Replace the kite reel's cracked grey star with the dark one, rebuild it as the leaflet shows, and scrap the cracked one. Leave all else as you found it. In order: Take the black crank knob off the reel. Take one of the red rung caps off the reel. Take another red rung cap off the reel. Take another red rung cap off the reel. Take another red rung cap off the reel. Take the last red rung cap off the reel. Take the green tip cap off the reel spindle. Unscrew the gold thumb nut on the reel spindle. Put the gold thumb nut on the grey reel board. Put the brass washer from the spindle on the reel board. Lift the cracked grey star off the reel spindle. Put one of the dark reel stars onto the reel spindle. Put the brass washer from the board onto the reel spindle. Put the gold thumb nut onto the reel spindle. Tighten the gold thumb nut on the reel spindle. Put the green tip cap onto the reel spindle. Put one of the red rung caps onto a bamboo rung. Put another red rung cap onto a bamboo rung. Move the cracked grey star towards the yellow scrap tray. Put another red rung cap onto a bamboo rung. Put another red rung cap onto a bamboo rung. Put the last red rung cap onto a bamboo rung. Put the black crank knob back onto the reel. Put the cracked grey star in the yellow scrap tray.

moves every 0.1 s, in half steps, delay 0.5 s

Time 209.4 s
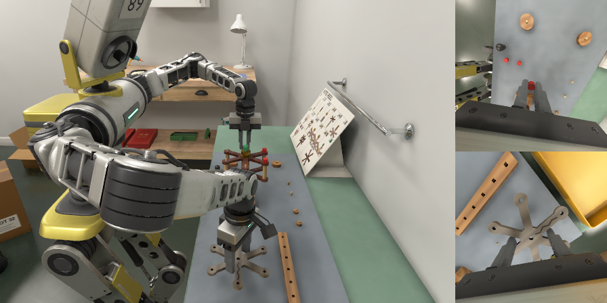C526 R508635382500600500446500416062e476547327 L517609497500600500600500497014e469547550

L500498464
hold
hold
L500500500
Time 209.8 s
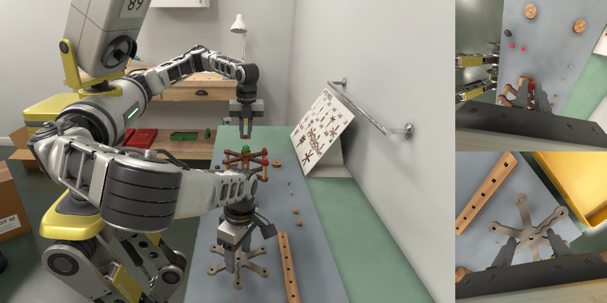C526 R508635382500600500446500416062e476547327 L517598482500600501600500497014e477540542

hold
L500506500
L500516500
L500522500
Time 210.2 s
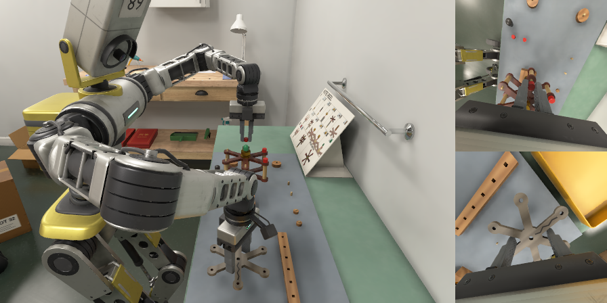C526 R508635382500600500446500416062e476547327 L517598477500600500600500497014e480540539

L499522498
L500520500
L500518500
L500514500
hold
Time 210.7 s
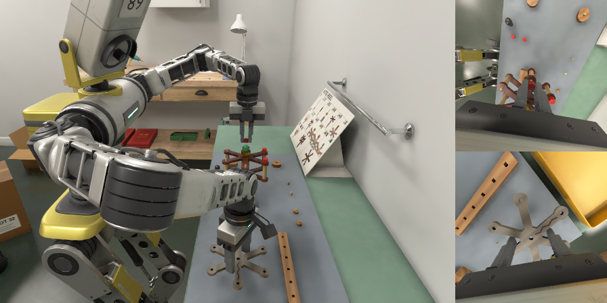C526 R508635382500600500446500416062e476547327 L517600477500600500600500497014e480541539

hold
hold
hold
L500502500
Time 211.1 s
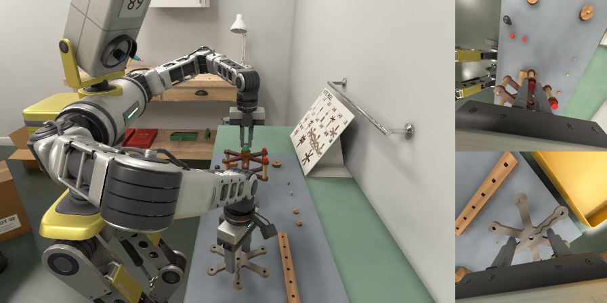C526 R508635382500600500446500416062e476547327 L517603477500600500600500497014e480542539

L500498500
hold
L499498498500500500519
hold
L500498500
hold
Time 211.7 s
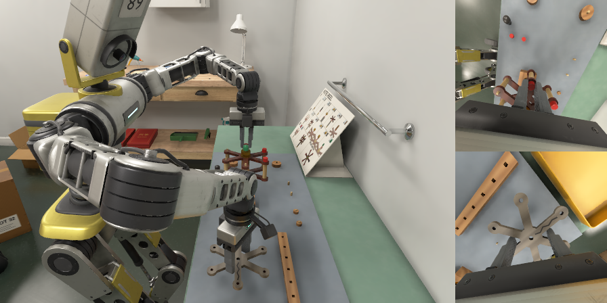C526 R508635382500600500446500416062e476547327 L517603477500600500600500497014e480543539

L500496500
L500484500
L499470503
L495470512
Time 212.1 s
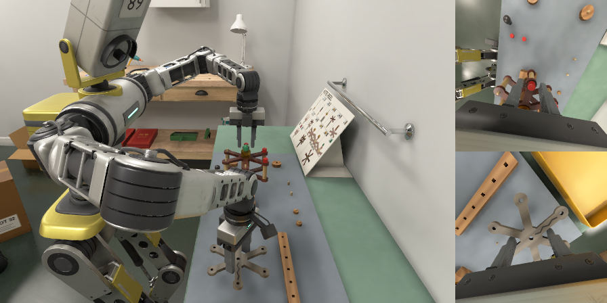C526 R508635382500600500446500416062e476547327 L517603477500600500600500497033e480542539

L488478526e477490520
L475488548e459498538
L466498566e446510549
L462512572
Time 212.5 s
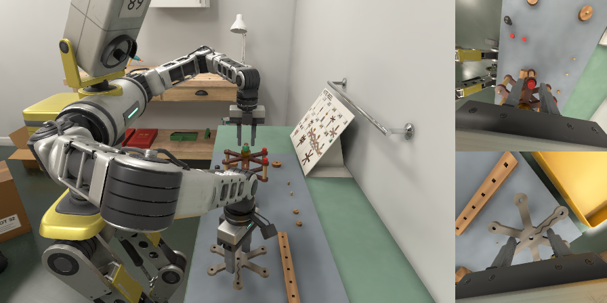C526 R508635382500600500446500416062e476547327 L517599477500600500600500497033e480541539

L466524568
L474544551
L483562533
L491584518
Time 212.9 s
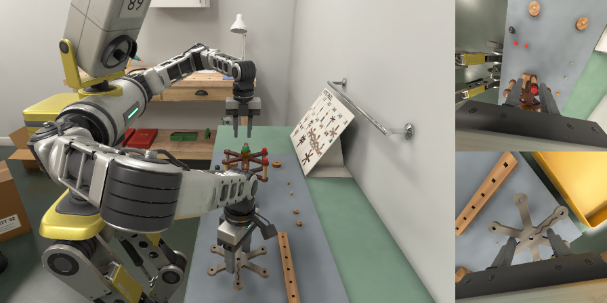C526 R508635382500600500446500416062e476547327 L512596487500600500600500497033e472541547

L496598506
L500604500e513524496
L502602499e520520490
L500598500
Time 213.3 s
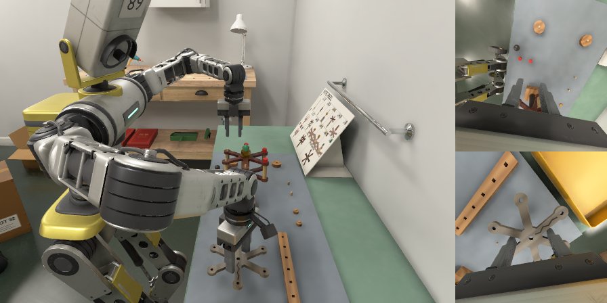C526 R508635382500600500446500416062e476547327 L507605498500600500600500497033e462548555

L498590501
L500568500
L500544500
L500522500
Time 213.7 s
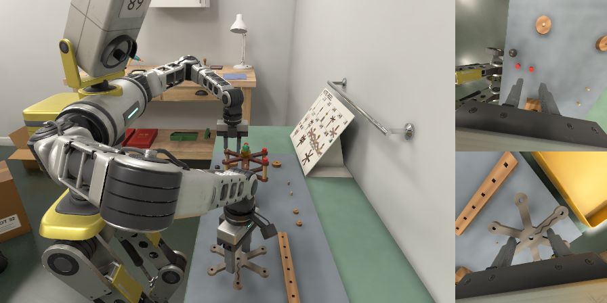C526 R508635382500600500446500416062e476547327 L506627499500600500600500497033e464553554

hold
hold
hold
L500512500
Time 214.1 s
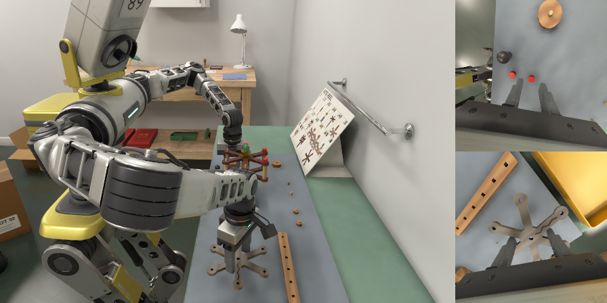C526 R508635382500600500446500416062e476547327 L506643499500600500600500497033e467559552

L502526499
L500528500
L499522498
L500512500
hold
